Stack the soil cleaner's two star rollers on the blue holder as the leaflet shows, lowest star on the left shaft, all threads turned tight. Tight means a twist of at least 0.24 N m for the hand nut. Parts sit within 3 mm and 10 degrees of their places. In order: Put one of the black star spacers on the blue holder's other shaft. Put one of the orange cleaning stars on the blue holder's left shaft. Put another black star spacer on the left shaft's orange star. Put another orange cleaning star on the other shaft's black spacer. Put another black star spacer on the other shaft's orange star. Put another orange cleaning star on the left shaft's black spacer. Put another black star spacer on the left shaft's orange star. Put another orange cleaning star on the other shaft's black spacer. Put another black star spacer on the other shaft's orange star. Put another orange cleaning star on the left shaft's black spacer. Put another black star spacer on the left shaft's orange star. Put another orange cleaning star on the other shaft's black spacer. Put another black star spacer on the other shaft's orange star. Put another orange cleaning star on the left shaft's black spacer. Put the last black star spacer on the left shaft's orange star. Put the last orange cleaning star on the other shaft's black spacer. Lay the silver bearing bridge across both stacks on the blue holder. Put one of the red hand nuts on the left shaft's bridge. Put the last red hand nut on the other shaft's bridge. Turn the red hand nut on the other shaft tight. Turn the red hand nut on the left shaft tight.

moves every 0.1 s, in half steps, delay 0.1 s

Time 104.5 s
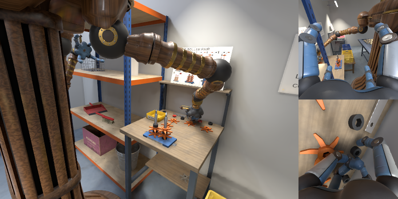C516 R598625522512589544584467543005t500522646i548500679m500547678r528501609e572512401 L398490503573496431447433449195t500610679i610500679m500390679r390500679e330580498

Rt500504494i496500501m500496501
Rt500504495
Rt500504496i496500501m500496501
Rt500503497i496500501m500496501
Rt500504495i495500500m500496500
Rt500503496i494500500m500495500
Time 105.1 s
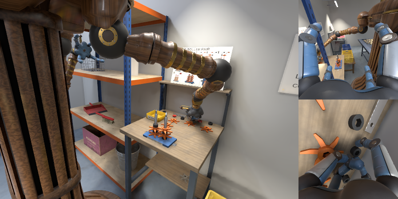C516 R598625522512589544584467543000t500523646i542500680m500541680r527501609e572512401 L398490503572496431447432449195t500610679i610500679m500390679r390500679e330580498

Ri493500499m500494500
Ri493500499m500494500
Rt500503495m500494499
hold
Ri496500499m499494498
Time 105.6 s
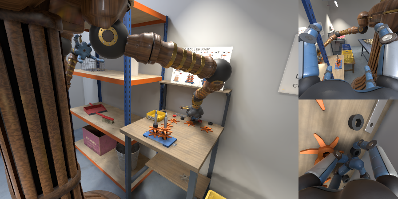C516 R598625522512589544584467543000t500522646i534500679m500534680r528501608e572512401 L398490503572496431447432449195t500610679i610500679m500390679r390500679e330580498

Rt500504496i495501499m499493498
Rt500504496i494501498m500492497
R498496496t500504495i494502498
R496484493500498500500t500502496m502494497
R492470488500494500500i495504498m505496498
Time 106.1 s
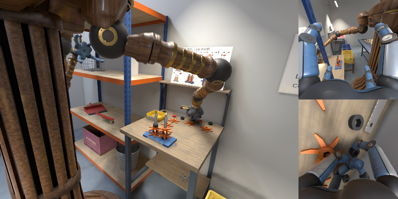C516 R598624522512589544584467543000t500523646i531499679m498530678r527501609e572511400 L398490503572496431447432449195t500610679i610500679m500390679r390500679e330580498

R481460469500482500500t500503496i496505498m507498499e513472467
R465458448500472500500t500503495i497507498m507500500e516470443
R457456434500464500500i498507498m507500500e516476428
R449454429500458500500e513476422
R449450427501454502500e509480424
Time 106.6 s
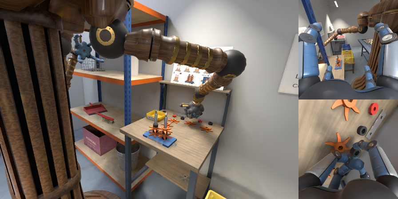C516 R590614510502589546572466561000t500522646i533502679m501535680r528501608e576504388 L398490503572495431447433449195t500610679i610500679m500390679r390500679e330580497

R448452425499454503500e505486424
R447450428499454503500e501490430
R445452429499454503500e499492434
R446450431499454503500e497490439
R445450429499452503500e495494445
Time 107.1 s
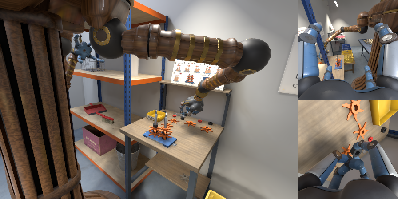C516 R573600489481589542536466587000t500523645i534502679m502535680r527501609e577497363 L398490503572496431447432449195t500610679i610500679m500390679r390500679e330580498

R444448432499452503500e495488453
R442450433499454503500
R442450433498454501500
R442452433498452501500e494484465
R441450433499452503500e495482476
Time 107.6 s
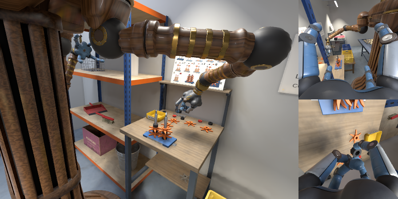C516 R558586470466589530496467594000t500522646i534502679m502535680r527501608e575492349 L398490503572496431447432449195t500610679i610500679m500390679r390500679e330580498

R439452434497452504500e496478478
R437454435499452503500e496480482
R435456436499454503500e495482485
R440464441498458501500e496482488
R446476449498464501500e497492495
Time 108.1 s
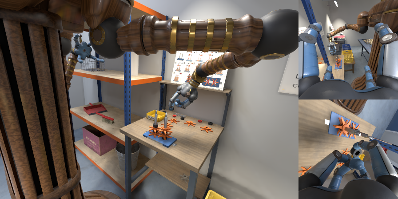C516 R541574452456589513457467584000t500523645i534502679m502535680r527501609e574485342 L398490503572496431447433449195t500610679i610500679m500390679r390500679e331580497

R461494461496474502500 Le500500504
R474506475497482504500
R486504489499490503500
hold
hold
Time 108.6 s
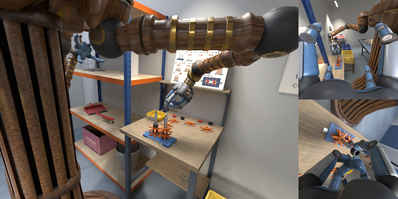C516 R535574446454589505446467577000t500523645i534502679m502535680r527501609e573485341 L398490503572496431447432449195t500610679i610500679m500390679r390500679e331580498

hold
R502508495501506497500
R503518492503512496500
R501530493
R501538497
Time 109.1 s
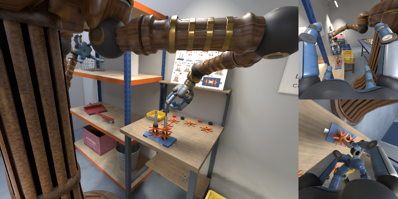C516 R535578445456589509449467580000t500522645i534502679m502535680r528501609e573487338 L398490503572496431447433449195t500610679i610500679m500390679r390500679e331580498

R500542500e504520512
R500544500
R497552499
R496560497
R499560498e501536511
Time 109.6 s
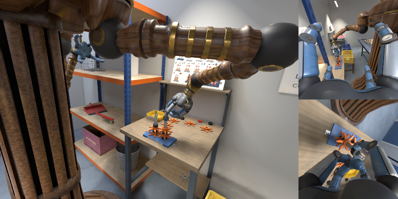C516 R535593445455589508449467580000t500523645i534502679m502536680r527501609e573496340 L398490503573496431447432449195t500610679i610500679m500390679r390500679e330580498

R499554498e501528511
R499542498e500524509
R497530499e500520509
R497514499e501508506
R499504498
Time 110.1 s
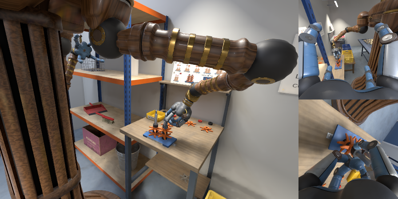C516 R535603445455589508450467580000t500522645i534502679m502536680r528501609e573502342 L398490503573496431447432449195t500610679i610500679m500390679r390500679e331580498

hold
hold
Ri504500499m500504499
Rt500504494
Rt500503495i504500499m500504499
Ri505500500m500505500
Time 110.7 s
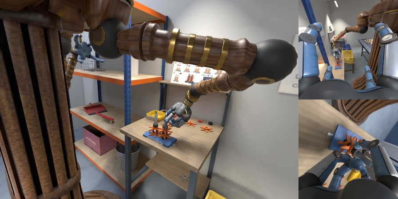C516 R536604445456589509449467580000t500523644i537502678m502539679r528501609e573502342 L398490503572496431447432449195t500610679i610500679m500390679r390500679e331580498

Rt500503495i506499501m499506500
Ri507498501m498506500
Rt500504496i507498501
Rm499503500
Rt500504497
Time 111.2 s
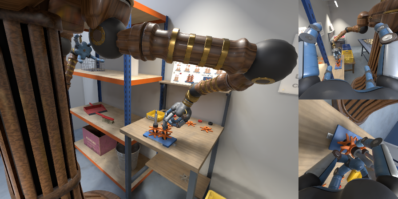C516 R536603445456589509449467580004t500522646i546500679m500546679r528501608e573502342 L398490503573496431447432449195t500610679i610500679m500390679r390500679e331580498

Rt500504497i501500500
Rt500504496
Rt500503496
R500496500t500502496
R510480497500502500500
R524464499t500503496
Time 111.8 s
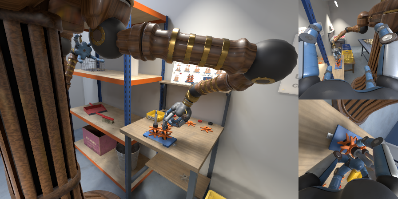C516 R536603445456589509450467580005t500523646i547500679m500547679r527501609e573501342 L398490503573496431447432449195t500610679i610500679m500390679r390500679e331580498

R546472517500504500500t500503495
R561492542500508500500t500504495e510502539
R545514569500510500500e515514562
R523530587500510500500t500504496e515528580
R505536591500510500500t500504495e511536586
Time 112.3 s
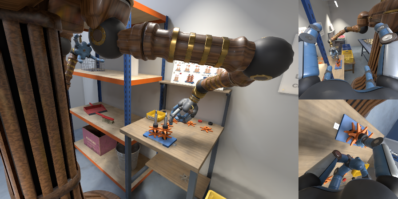C516 R547600454456589511454467583005t500522647i547500679m500547679r527501608e575501348 L398490503573496431447433448195t500610679i610500679m500390679r390500679e331580498

R498538592499510498500t500502496e507536586
R498538590499512498500e502534586
R496538591502512499500e498534586
R496536587502510499500t500503495
R497534580501510497500t500504494
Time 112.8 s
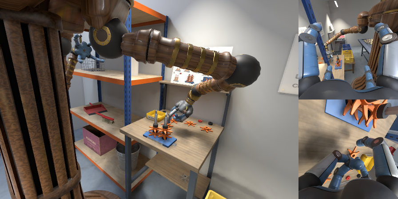C516 R548611482456589514463468587005t500522646i547500679m500547679r527501609e575512377 L398490503573496431447432449195t500610679i610500679m500390679r390500679e331580497

R498528563501508497500t500504495
R498520546502506499500t500504496
R498510523t500504497
Rt500504495
Rt500502496
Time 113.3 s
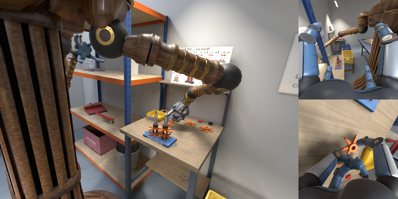C516 R548617495457589516468468589005t500523646i547500679m500547679r527501609e573517386 L398490503572496431447432449195t500610679i610500679m500390679r390500679e331580497

hold
R499502498t500503496
R494518501501502497500t500503495e498504510
R490532503e495514513
R494534501e493520512
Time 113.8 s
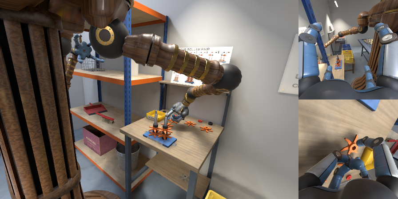C516 R547620496459589517468468589005t500522646i547500679m500547679r528501609e573518387 L398490503573496431447432449195t500610679i610500679m500390679r390500679e330580498

R497528499t500504496
R497514499t500504497
Rt500504495
R501498497t500503496
Rt500502496
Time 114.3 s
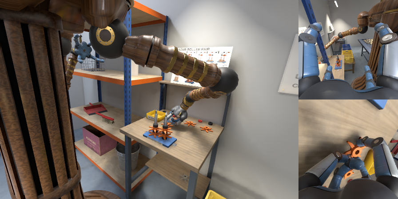C516 R547625496459589517468468589005t500523646i547500679m500547679r527501609e572520388 L398490503572496431447432449195t500610679i610500679m500390679r390500679e331580497

Ri496500501m500496501
Rt500503495
Rt500504494i496500501m500496501
Rt500504495i496499501m500494500
Rt500504496i496499501m500494499
Rt500503496i495499500m500493499
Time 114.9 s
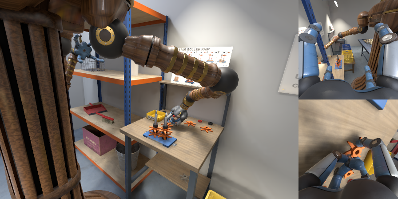C516 R547625496458589517468468589000t500522646i545500681m500541680r528501608e572520388 L398490503572496431447433449195t500610679i610500679m500390679r390500679e331580497

Ri494499500m500493499
Rm500493498
Rt500503495m500492498
Rm501492497
Rm502492498
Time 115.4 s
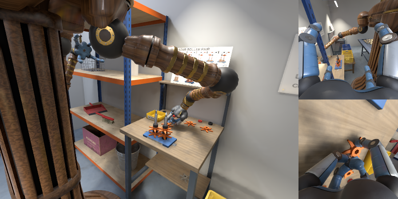C516 R547625496458589517468468589000t500523645i542500681m499536679r527501609e572520388 L398490503572496431447432449195t500610679i610500679m500390679r390500679e331580497

Rm503493498
hold
R498502496
R498488496499498498500
R497472495499492498500
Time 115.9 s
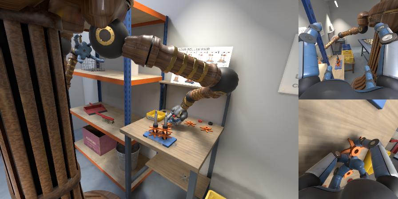C516 R547624496458589517468468589000t500522645i543498682m499532678r527501609e572520387 L398490503573496431447432449195t500610679i610500679m500390679r390500679e331580498

R493458490500480500500t500503495m501504501
R488454484500466500500i495501499m502507501e504474518
R486450480500456500500t500503495i495500499m503507501e504468527
R486446480500450500500m504504501e503468530
R483444479500448500500i497500500m504500500e502472530
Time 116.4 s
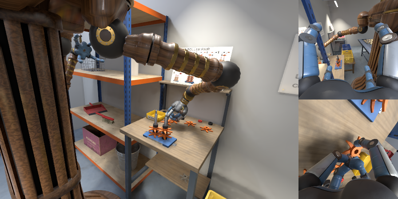C516 R545614493456589507448468579000t500523644i540497681m500538679r528501609e574514390 L398490503572496431447433449195t500610679i610500679m500390679r390500679e331580497

R482444478498448501500t500504496i497500500m502495499e501466533
R480446478498448501500e499466538
R478446477498448501500e498468537
R476444478498448501500e497466535
R475444477498450501500e497464535
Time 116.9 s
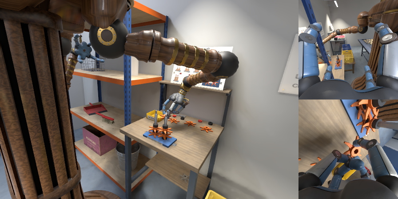C516 R539598486459590484414468541000t500523646i538495682m502537680r527501608e574502398 L398490503572496431447432449195t500610679i610500679m500390679r390500679e331580497

R474446475498450501500e496466533
R472448476498448501500e494468534
R472446474498448501500e494468529
R469446473498448501500e494464525
R464450471500450500500e494464528 Le502500504
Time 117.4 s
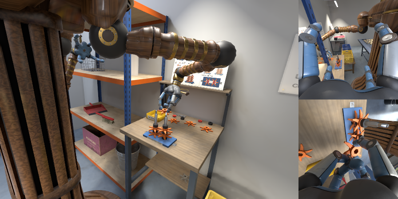C516 R532583479471589466405468496000t500523645i538495682m502537680r528501609e574492404 L398490503572495431447432449195t500610679i610500679m500390679r390500679e331580497

R458454469500450500500e494468528
R450460467498450501500e492476529
R446466467498450501500e489476532 Le499498503
R446480467498454501500e490484529
R449490469498462501500e491494527
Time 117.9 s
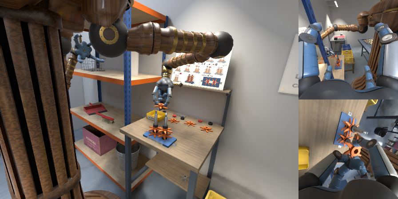C516 R520573470491589456418468452000t500523645i538495682m502537680r527501609e572484410 L397490503572496431447433449195t500610679i610500679m500390679r390500679e331580497

R462500476498474501500e493500521
R475512481498482501500
R489510487
R497502495
hold
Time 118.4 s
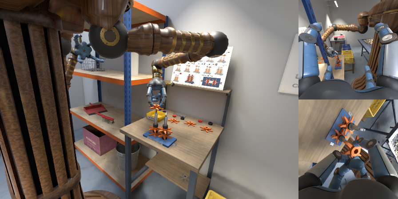C516 R513573465499589455429468438000t500523646i538495682m502537680r528501608e571484414 L398490504572496431447432449195t500610679i610500679m500390679r390500679e331580498

hold
R503500496501508497500
R505502496499516494500
R507504496497524490500
R507506496496528488500
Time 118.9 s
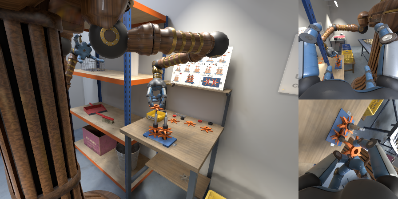C516 R514574465498589454423470444000t500523645i538495682m502537680r527501609e571485413 L397490503573496431447433449195t500610679i610500679m500390679r390500679e331580497

R507516496497524490500e499500503
R507526496498518492500
R503534496500510496500
R501544497
R501554497e498534505
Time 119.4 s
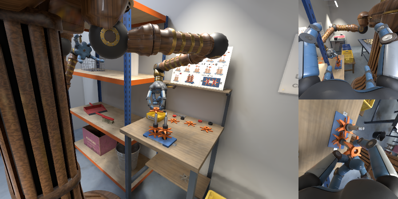C516 R515580465497588453412475459000t500523646i538495682m502537680r528501608e571486414 L397490503573496431447432449195t500610679i610500679m500390679r390500679e330580498

R501562497e495536509
R500566496e493538512
R498564496e494536510
R499552498
R501536497
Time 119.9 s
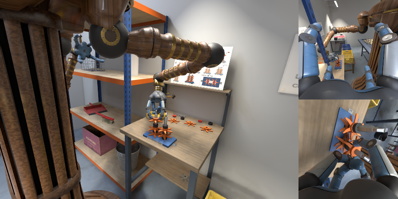C516 R515598465496588452412474459000t500523645i538495682m502537680r527501609e569498416 L398490503573495431447432449195t500610679i610500679m500390679r390500679e331580497

R501518497
hold
Rm497497499
Rt500503496i497501499m496495498
Rt500503496i506500500m498504499
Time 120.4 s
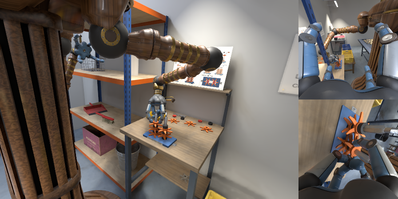C516 R515602465497588453412475459000t500523646i538495682m501537680r528501608e569500416 L397490503572496431447433449195t500610679i610500679m500390679r390500679e331580497

Ri505500499m501504499
Rt500503495m503505499
Ri504502499m502506500
Ri504503499m500507501
Rt500503495i504503499
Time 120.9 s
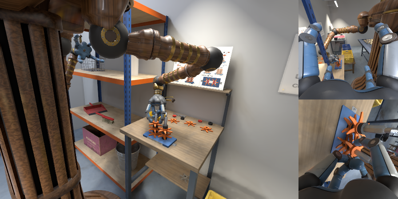C516 R515602465497588453412475459000t500523645i543496681m502541678r527501609e569500416 L398490503572495431447432449195t500610679i610500679m500390679r390500679e331580498

Ri502503499
hold
Rt500504496m499501500
Rt500504497
Rt500504497
Rt500504496
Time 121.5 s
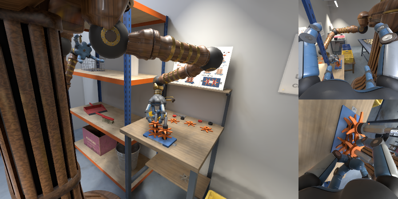C516 R515602465497588453412475459004t500523647i547500679m500547679r527501609e569500416 L397490503572495431447432449195t500610679i610500679m500390679r390500679e331580498

Rt500503496
R501498497500502500500t500502496
R507484505500508500500
R515472517500518500500t500503496
R530476530500532500500t500503495
R543488541501544502500t500504495e505506487
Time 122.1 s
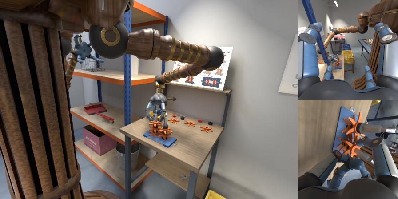C516 R517599467493588453410475465005t500522647i547500679m500547679r527501609e569499415 L397490503572495431447433449195t500610679i610500679m500390679r390500679e331580498

R550500542501550502500e505508484
R553506539501552502500t500504496e506516479
R553508534503552501500t500504495e506520479
R552510533503550501500t500502496e506520475
R551512531503550501500e505524473
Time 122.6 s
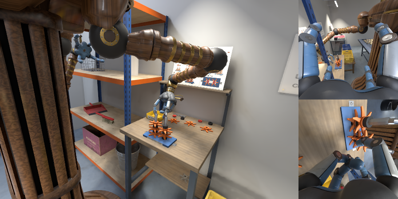C516 R529599479472588462404474509004t500523646i547500679m500547679r527501609e571501410 L398490504573496431447432449195t500610679i610500679m500390679r390500679e330580498

R550512529504552500500e506520471
R549512527504552500500t500503495e506518471
R549514527504552498500t500504494e504520476
R547514528504552498500t500504495e503520474
R545512527504552500500t500504496e503522474
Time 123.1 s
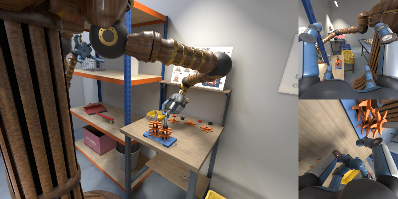C516 R542602489457588481420473554005t500522646i547500679m500547679r528501608e573507402 L398490503573496431447432449195t500610679i610500679m500390679r390500679e330580497

R542514526504552500500t500503497e503518474
R542516526504552498500t500504495e502518472
R541514529505550497500t500503496e502516477
R541512529505552497500e503512479
R539512530504552498500e501512479
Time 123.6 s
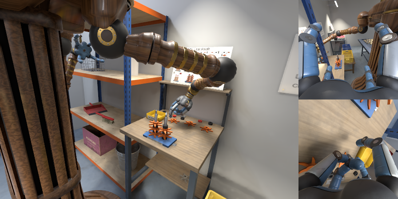C516 R556607499455589509459471587004t500523646i547500679m500547679r527501609e574511394 L398490503573496431447432449195t500610679i610500679m500390679r390500679e330580498

R537514531504552498500t500503495e500510482
R536514533505552497500e500508487
R536514533504552498500e499504489
R534514532503552496500t500504496
R533514535503552496500t500504496
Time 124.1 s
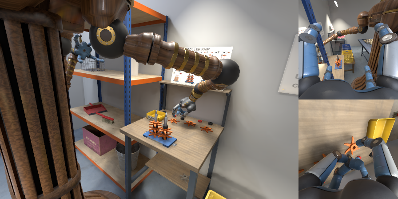C516 R566611508464589529501470595005t500522646i547500679m500547679r528501608e574513391 L398490503572496431447433449195t500610679i610500679m500390679r390500679e331580497

R532512538503550496500t500504495
R529514537501550497500t500502496e499484521
R527512538501550497500t500502496
R525510537501546497500t500503496
R519508531501536497500t500503495
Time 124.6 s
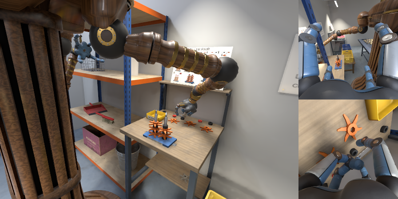C516 R577615520485589543549469582005t500523646i547500679m500547679r527501609e574510396 L398490503573496431447432449195t500610679i610500679m500390679r390500679e330580498

R512506521501526497500
R505502511502514499500
R500500500502504499500t500504496
Rt500504496
hold
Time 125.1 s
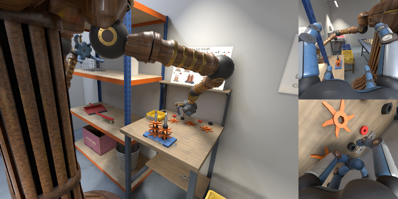C516 R580617525493589545561468572005t500522646i547500679m500547679r527501608e573509399 L398490503572496431447432449195t500610679i610500679m500390679r390500679e330580498

R500500500e497500508
R498516505499500498500t500502496e493510517
R497534508499502498500e489522523
R495538504t500503495e489526519
R498530501t500504494e491522513
